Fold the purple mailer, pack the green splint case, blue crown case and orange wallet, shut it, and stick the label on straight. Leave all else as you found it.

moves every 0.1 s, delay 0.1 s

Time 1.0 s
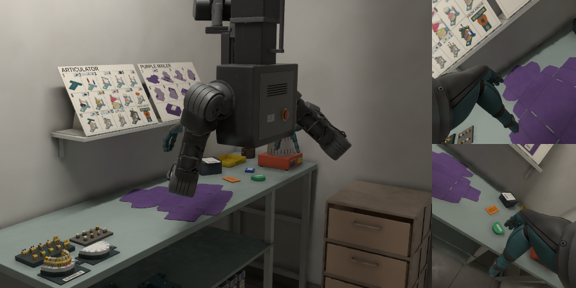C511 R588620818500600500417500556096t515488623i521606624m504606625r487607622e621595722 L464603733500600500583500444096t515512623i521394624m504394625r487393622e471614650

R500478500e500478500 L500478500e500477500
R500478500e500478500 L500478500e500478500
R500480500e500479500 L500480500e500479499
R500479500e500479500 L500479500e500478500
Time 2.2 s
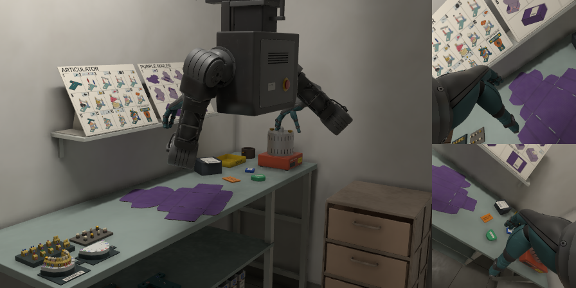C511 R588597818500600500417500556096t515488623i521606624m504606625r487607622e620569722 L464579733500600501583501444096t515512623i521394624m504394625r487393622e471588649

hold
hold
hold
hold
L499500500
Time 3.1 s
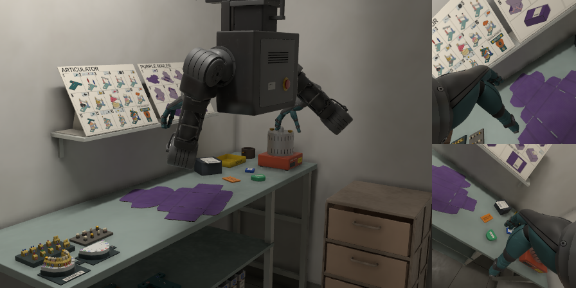C511 R588596818500600500417500556096t515488623i521606624m504606625r487607622e620569722 L461580734498600503584503445096t515512623i521394624m504394625r487393622e471589648

L476506505508495505500e499505487
L471506505509494507500e500505485
L467506504510494508500e499505481
L464506502512494510500e497505478
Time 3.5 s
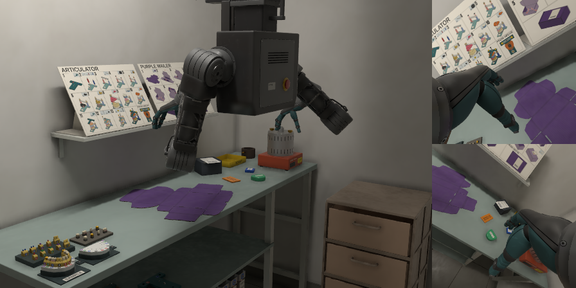C511 R588596818500600500417500556096t515488623i521606624m504606625r487607622e620570722 L451582736490599514587516453096t515512623i521394624m504394625r487393622e470590643

L461506500513495512500e497506475
L460505499513496513500e497505473
L458502497513497515500e497503472
L458501495513499516500e497503469
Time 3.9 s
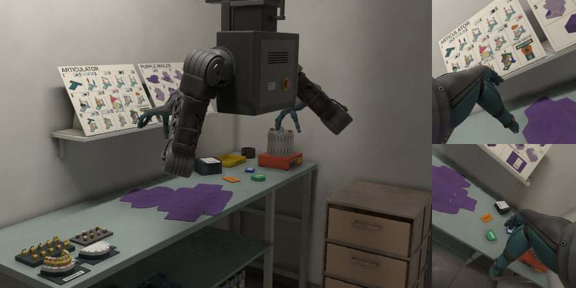C511 R588596818500600500417500556096t515488623i521606624m504606625r487607622e620570722 L435584737473592529585537462096t515512623i521394624m504394625r487393622e469592634

L461500492512501517500e496502467
L465500491511503518500e496501466
L469499490511506519500e497499464
L474500489509509520500e497498463
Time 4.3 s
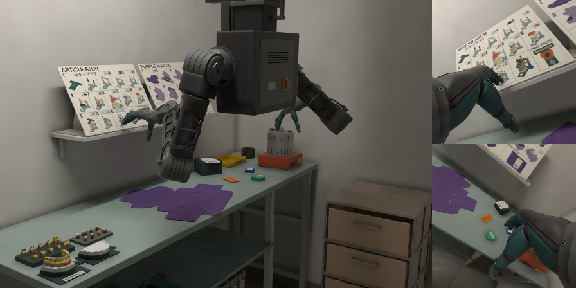C511 R588596818500600500417500556096t515488623i521606624m504606625r487607622e620569722 L419584735454577544573561469096t515512623i521394624m504394625r487393622e467593621

L481500488507512520500e497496462
L487503488504515519500e497494463
L495507488502518517500e498492463
L502512487499521516500e497490463
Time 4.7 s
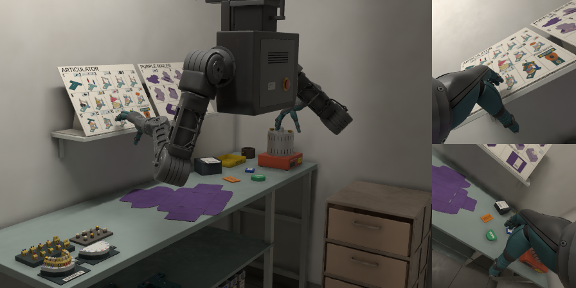C511 R588596818500600500417500556096t515488623i521606624m504606625r487607622e620569722 L411584731445559559548580464096t515512623i521394624m504394625r487393622e466592606

L508518485496523514500e497489463
L513523482493524512500e497487465
L518529480490525510500e497486466
L521534476487526508500e496484468
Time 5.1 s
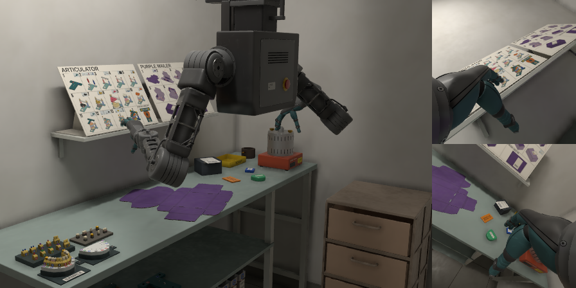C511 R588596818500600500417500556096t515488623i521606624m504606625r487607622e620569722 L415591724455554571518583448096t515512623i521394624m504394625r487393622e465587592

L522539471485526506500e496483470
L522541466483525503500e495482472
L522543462481523501500e494482474
L520543457479522500500e493481476
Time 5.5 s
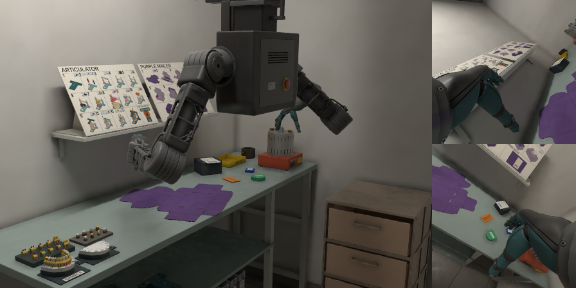C511 R588597818500600500417500556096t515488623i521606624m504606625r487607622e620569722 L424606714473565571493573432096t515512623i521394624m504394625r487393622e463581579

L518541453478520499500e494481478
L515538451478518498500e494481481
L513534451479516497500e494482483
L510530451479514497500e494484485
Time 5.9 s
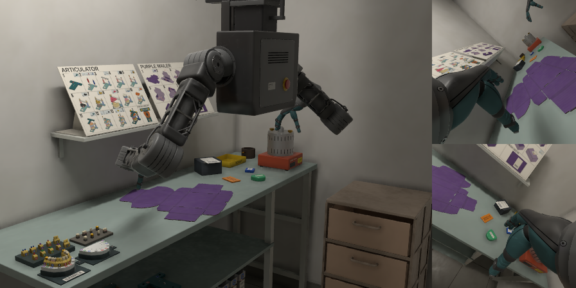C511 R588596818500600500417500556096t515488623i521606624m504606625r487607622e620569722 L432623695492583554472551418096t515512623i521394624m504394625r487393622e461573570

L508526453480512497500e495486487
L506521456482510498500e495486489
L505516461484509498500e496488491
L503512466486507498500e496490493
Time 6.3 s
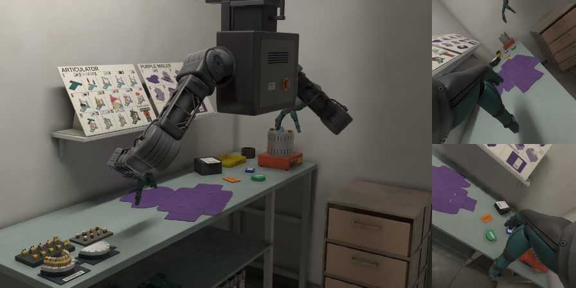C511 R588596818500600500417500556096t515488623i521606624m504606625r487607622e620569722 L436635673503596528458526413096t515512623i521394624m504394625r487393622e460567565

L502509473489505498500e497492495
L501507480492504499500e498494497
L501504487495502499500e499497498
L500502494497501499500
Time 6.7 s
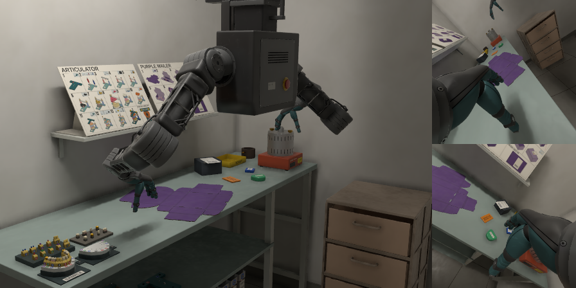C511 R588596818500600500417500556096t515488623i521606624m504606625r487607622e620569722 L437639662506599514452515414096t515512623i521394624m504394625r487393622e459564562

hold
hold
hold
hold
Lm500502500
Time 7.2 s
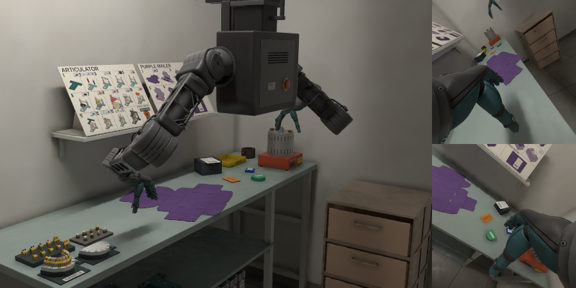C511 R588596818500600500417500556096t515488623i521606624m504606625r487607622e620570722 L437639661507599512452514413096t515512623i521394624m504394625r487393622e458564562

Li498500500m500519499r500511501
Li496500500m500544485r500542494
Li495500500m502556462r502564467
Lm502542456r503552448
Li498500500m502518468r503525455
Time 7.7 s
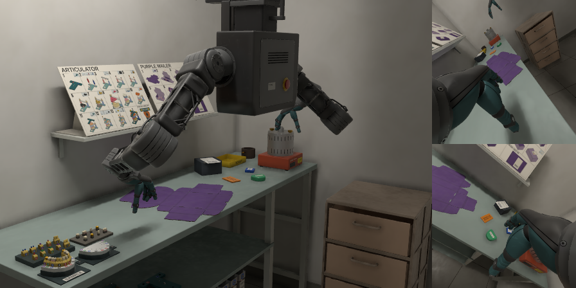C511 R588596818500600500417500556096t515488623i521606624m504606625r487607622e620570722 L437639661507599512452514413081t515512623i517394624m504438610r488436614e458564562

Lm501504486r501503475
Lm500501494r500500492
Lm500500496r500499496
R499500500 Lm500500497
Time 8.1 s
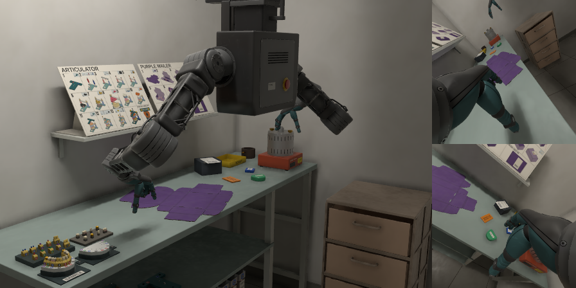C511 R588596818500600500417500556096t515488623i521606624m504606625r487607622e620570722 L437639661507599512452514413072t515512623i516395624m506456578r490460569e458564562

R497501500
R492503501500499501500
R487506501499498502500
R481509501499497504500
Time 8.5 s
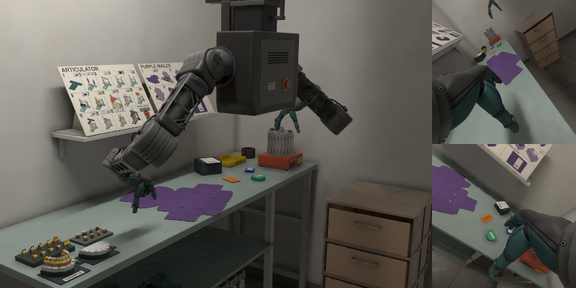C511 R586597818500600500417500556096t515488623i521606624m504606625r487607622e620570722 L437639661507599512452514413072t515512623i516394624m506456575r490460566e458564562

R475510501499497505500
R469512501499496505500
R463513500498496505500
R457514499498495506500
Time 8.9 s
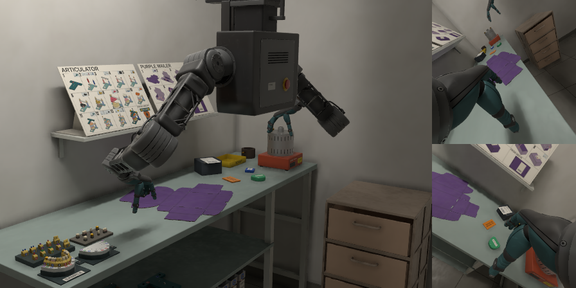C511 R577601818494600498415496552096t515488623i521606624m504606625r487607622e617573724 L437639661507599512452514413072t515512623i516394624m506456575r490460566e458564562

R451514498498494507500
R446514497498493508500
R440512495498492509500
R435510492498491509500
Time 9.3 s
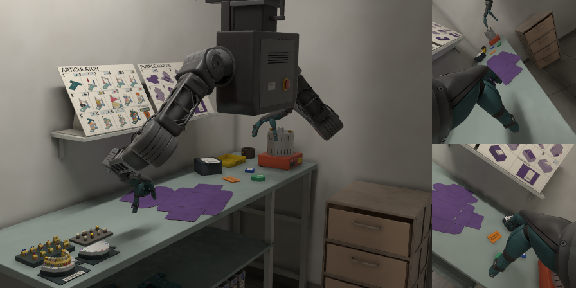C511 R557607818486599494412490546096t515488623i521606624m504606625r487607622e612577729 L437639661507599512452514413072t515512623i516394624m506456575r490460566e458564562

R430508489498490509500
R427506486498490509500
R424504482498489510500
R421501478498488510500
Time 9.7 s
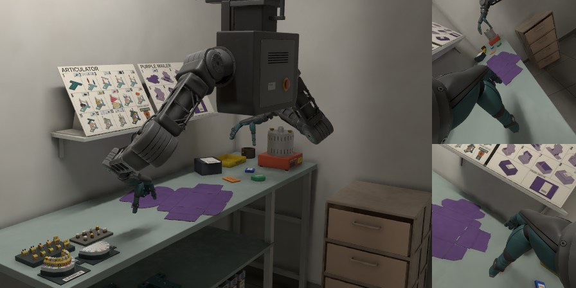C511 R533610814476597490408481536096t515488623i521606624m504606625r487607622e603583735 L437639661507599512452514413072t515512623i516394624m506456575r490460566e458564562

R420497474499487509500e471510519
R419494469499487509500e471508520
R421491463500486508500e471507520
R422489458500486508500e469506520
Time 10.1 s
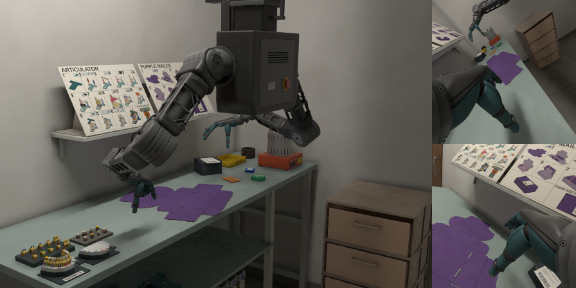C511 R497610803466592482407469518096t515488623i521606624m504606625r487607622e592587743 L437639661507599512452514413072t515512623i516394624m506456575r490460566e458563562

R425486454501485508500e468504520
R429485450501485507500e467502520
R435484446502484506500e467500521
R440485443502484506500e468498521
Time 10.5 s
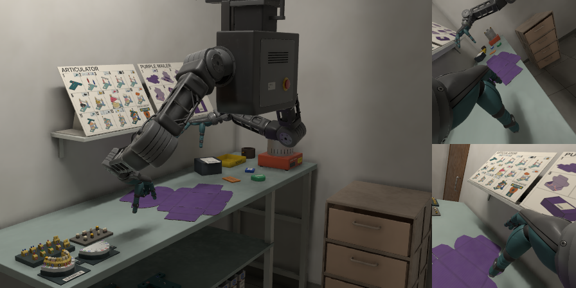C511 R470605788461589476408460501096t515488623i521606624m504606625r487607622e579589751 L437639661507599512452514413072t515512623i516394624m506456575r490460566e458563562

R446486440503484505500e468496520
R453488438504485504500e469494519
R460491438505485504500e470492519
R467495439505485503500e471490519
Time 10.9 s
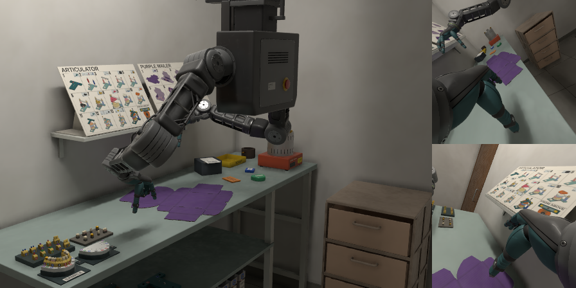C511 R446599765462587470413455479096t515488623i521606624m504606625r487607622e565587760 L437639661507599512452514413072t515512623i516394624m506456575r490460566e458563562

R474498441506485502500e471488519
R480501443507485501500e472486519
R486507447507486501500e474485518
R492511452508487500500e476484518
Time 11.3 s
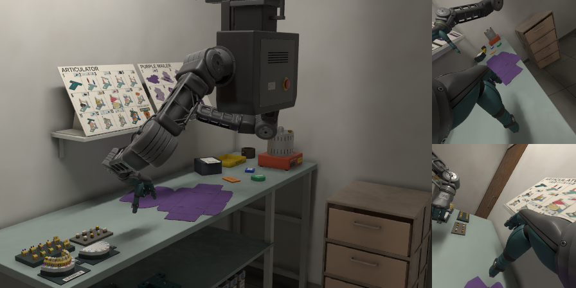C511 R433597741465589470421455458096t515488623i521606624m504606625r487607622e554582767 L437639661507599512452514413072t515512623i516394624m506456575r490460566e458563562

R497515457508488499500e478484517
R501518463509488499500e479483516
R505521469509489499500e481482515
R508523475509490498500e483481515
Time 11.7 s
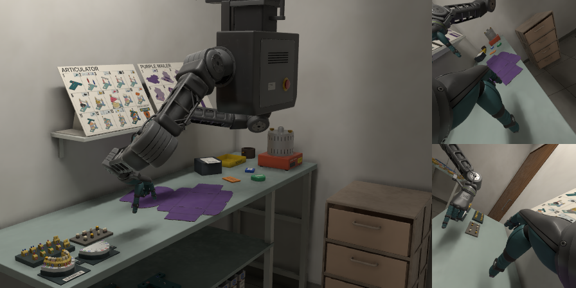C511 R430603720471593476431462438096t515488623i521606624m504606625r487607622e544576774 L437639661507599512452514413072t515512623i516394624m506456575r490460566e458564562

R510525481509491498500e484481514
R511526487509492498500e485481513
R512527493509493497500e487481512
R513527497509493497500e488482511
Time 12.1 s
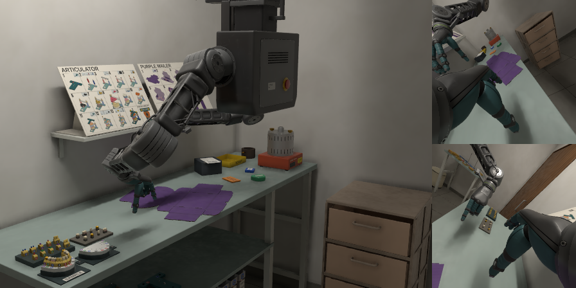C511 R434613712476596484439473425096t515488623i521606624m504606625r487607622e538568780 L437639661507599512452514413072t515512623i516394624m506456575r490460566e458564562

R514526502509494497500e490482510
R514525505508495498500e492483510
R514523508508496497500e493484509
R513522509507496497500e493486508
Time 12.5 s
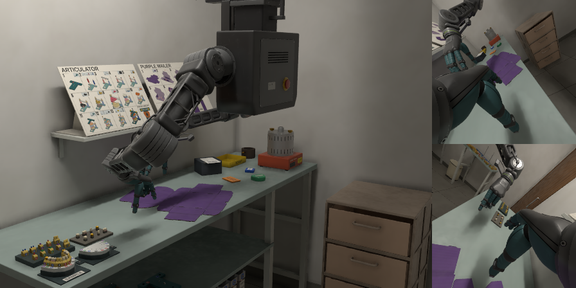C511 R439624713480598495445485418096t515488623i521606624m504606625r487607622e534561784 L437639661507599512452514413072t515512623i516394624m506456575r490460566e458563562

R512519510507496498500e494486507
R511518511506497498500e495487506
R510515512505498498500e496488505
R509513511505498498500e497490505
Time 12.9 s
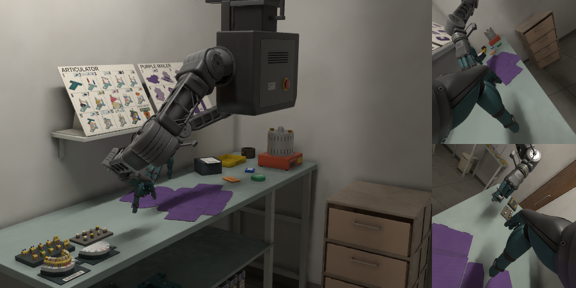C511 R444632717483599503449494414096t515488623i521606624m504606625r487607622e531556787 L437639661507599512452514413072t515512623i516394624m506456575r490460566e458563562

R507510510504499499500e498492504
R506508507503499499500e498494503
R504506506502499499500e499495502
R503504504e499497501
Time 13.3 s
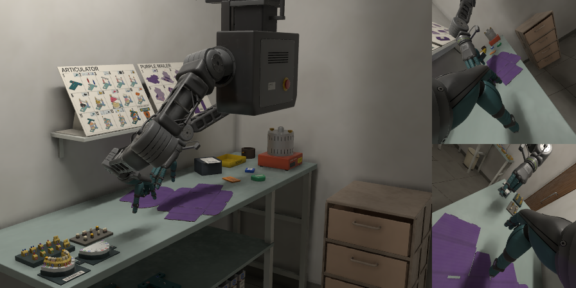C511 R447636721485599509451500413096t515488623i521606624m504606625r487607622e530552788 L437639661507599512452514413072t515512623i516394624m506456575r490460566e458563562

hold
hold
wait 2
Ri499500500m500491500r500498500
Ri497500500m500470494r500475500
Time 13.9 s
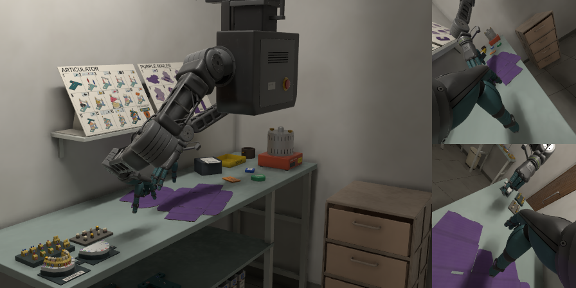C511 R448637722486599509451501413096t515488623i521606624m504606625r487607622e530552789 L437639661507599512452514413072t515512623i516394624m506456575r490460566e458563562

Ri495500500m501447474r501445484
Ri495500500m502449453r502440459
Rm502469457r503461446
Rr502488463
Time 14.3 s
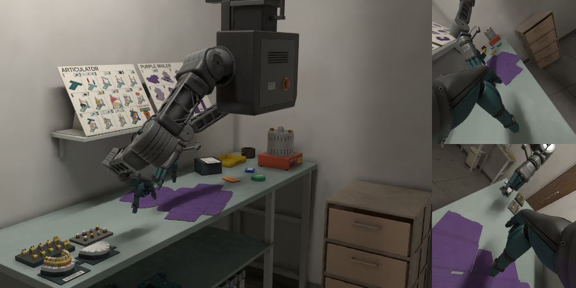C511 R448637722486599509451501413076t515488623i517605624m505553600r488553606e530552789 L437639661507599512452514413072t515512623i516394624m506456575r490460566e458563562

Rm501499492r501499483
Rr500500495
Rm500500499
B500496502
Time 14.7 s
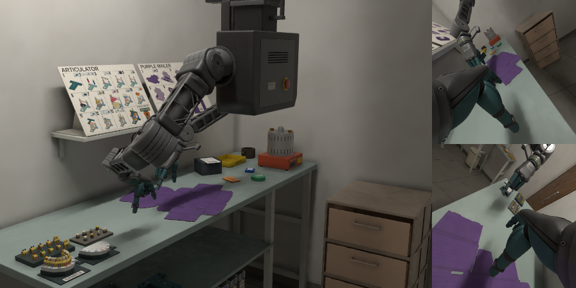C511 R448637722486599509451501413072t515488623i515605624m507544575r490541567e530552789 L437639661507599512452514413072t515512623i516394624m506456575r490460566e458563562

B500488505
B500476510
B500465515
B499454519
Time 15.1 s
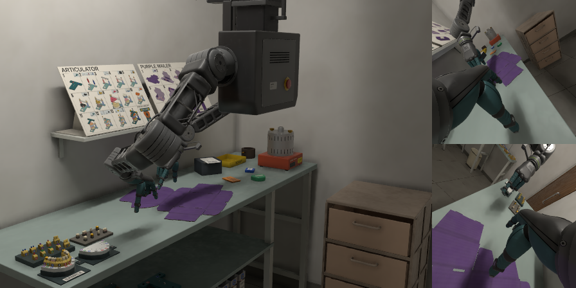C511 R449637724485599509452501412072t515488623i515605624m506544574r490540566e531552792 L439639663507599512453514413072t515512623i516394624m506456575r490460566e462563565

B498446523
B498439526
B497433529
B494429530
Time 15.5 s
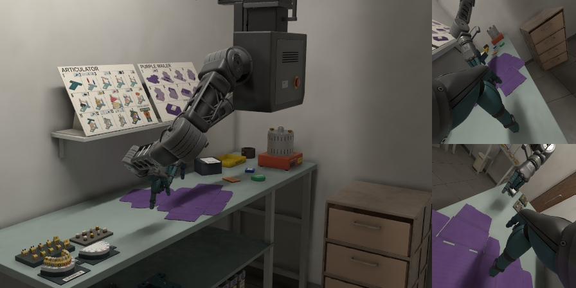C511 R458637736485599508458501409072t515488623i515605624m506544574r490540566e535552809 L451639674506599513458514410072t515512623i516394624m506456575r490460566e480563578

B492427531
B492428531
B491430531
B489434529
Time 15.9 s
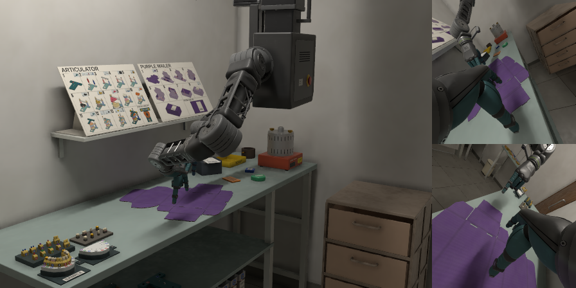C511 R470638752484599507466501406072t515488623i515605624m506544574r490540566e541552831 L469639690505599513466514407072t515512623i516394624m506456575r490460566e506563596

B488439527
B489445524
B490454520
B491463516
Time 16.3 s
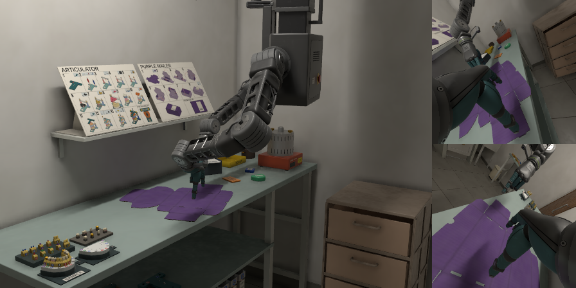C511 R481638765484599506472501404072t515488623i515605624m506544574r490540566e546552850 L484639703504599513473514405072t515512623i516394624m506456575r490460566e529563613

B493474512
B496485507
hold
hold
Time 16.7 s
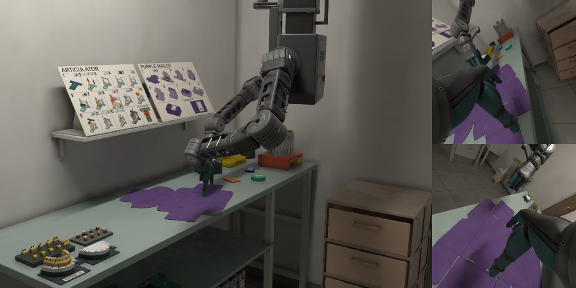C511 R488637773484599505477501403072t515488623i515605624m506544574r490540566e548552859 L493639711504599514477514404072t515512623i516394624m506456575r490460566e540563622

hold
R500500500501500500500
hold
R500500500
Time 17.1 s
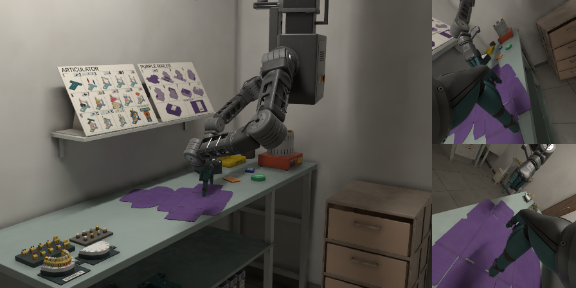C511 R487637772484599505477501403072t515488623i515605624m506544574r490540566e548552859 L493639710504599514477514404072t515512623i516394624m506456575r490460566e540563621

hold
hold
R500500500
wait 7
R497506496 L500508501t500497501i500503501
R493511492 L499516502t500488501i500511501
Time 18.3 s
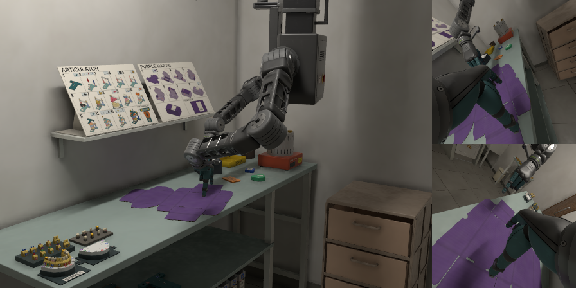C511 R487637773484598506477502403072t515488623i515605624m506544574r490540566e548552859 L493639711504599514477514404072t515512623i516394624m506456575r490460566e540563622

R491515490 L499521503i500511501
R491515490 L499520503t500488500i500513497
R493515491 L500520503t500491496i499513489
R494514492 L500519502t500489490i500514483
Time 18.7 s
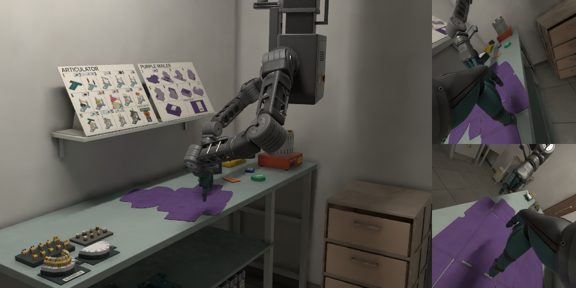C511 R484643769484598506477502403072t515488623i515605624m506544574r490540566e545555854 L493646712504599514477514404053t515500624i516408625m506456575r490460566e540568625

R495514495 L499517502t501488483i501511486
R495514497 L500516502t501491486i502510493
R497513498 L500515501t501490491i501503498
R497512497 L500514501t499497497i500504500
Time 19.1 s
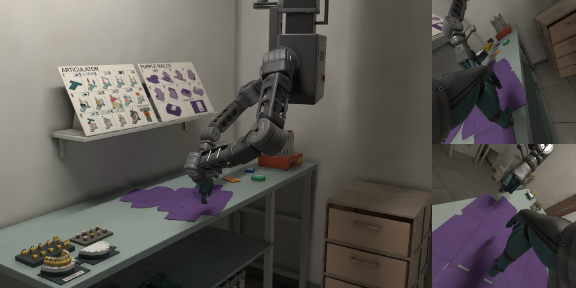C511 R482648767484599506477502403072t515488623i515605624m506544574r490540566e543558849 L493653713504599514477514404030t517485610i516424608m506456575r490460566e541571628

R497513497 L500514501t500496499
R497513498 L500514502i500503499m500500499
R497513499 L500514502t500493498i501508497m500500497r500500498
R497512499 L500513501t500500499i500502499m500500499r499500500
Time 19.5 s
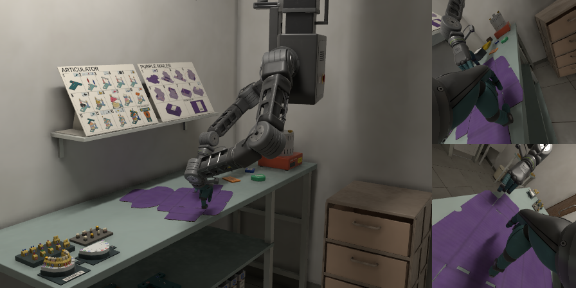C511 R481653766484599506477502403072t515488623i515605624m506544574r490540566e543560846 L493659713504599514477514404023t516480606i517428608m506456574r490460566e541574631

R497513499 L500513501t500496499i500505499m500500498r500500498
R498512498 L500512501t500501501i499496502m500500502r500500501
R498508499 L500508500
hold
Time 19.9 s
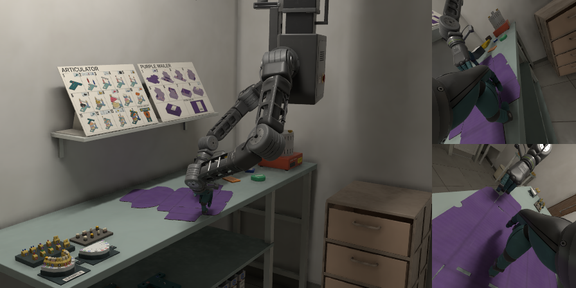C511 R480659765484599506477502403072t515488623i515605624m506544574r490540566e542563843 L493664714504599514477514404017t516476606i517433607m506456573r490460565e541577634

R499500500 Li500498500
hold
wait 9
R500501500
R500509498
